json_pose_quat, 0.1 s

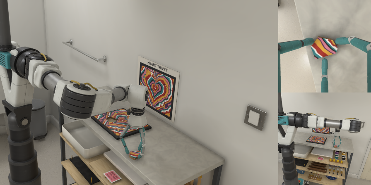R 308 -521 21, 0 0 -100, 69 -72 0, 56, tips 0 -34 200, 30 17 199, -30 17 200. Base. Camera -524 -1295 792, 68 63 -38, 70 -71 6
{"arm": {"position": [0.308, -0.521, 0.021], "rotation": [0.002, 0.927, 0.374, 0.001], "gripper": 0.056, "thumb": [0.000, -0.034, 0.200], "index": [0.030, 0.017, 0.199], "middle": [-0.030, 0.017, 0.200]}, "base": [0.000, 0.000, 0.000]}

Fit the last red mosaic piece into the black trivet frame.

{"arm": {"position": [0.308, -0.521, 0.020], "gripper": 0.055, "thumb": [0.000, -0.032, 0.200], "index": [0.029, 0.017, 0.200], "middle": [-0.028, 0.016, 0.200]}}
